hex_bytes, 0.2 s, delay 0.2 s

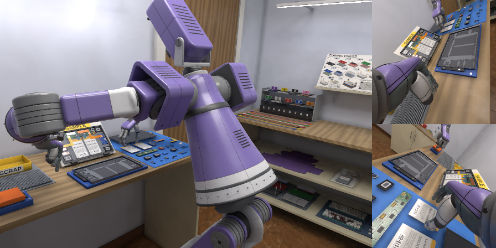R -263 465 1342, 0 100 0, -67 0 -74, 63, tips 15 8 124, 24 86 126, 6 86 125, -10 40 66. L -454 440 930, 0 100 0, 5 0 -100, 0, tips 21 -44 80, 17 -46 124, 7 -43 74, -10 -40 66. Base. Camera 1316, 1 25 97, 100 -5 0

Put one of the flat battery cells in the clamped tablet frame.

8007FF89F8007E881C578800800800800800800800800800800800800800800800800800800FFF800800800800800800800800800800800800800800800
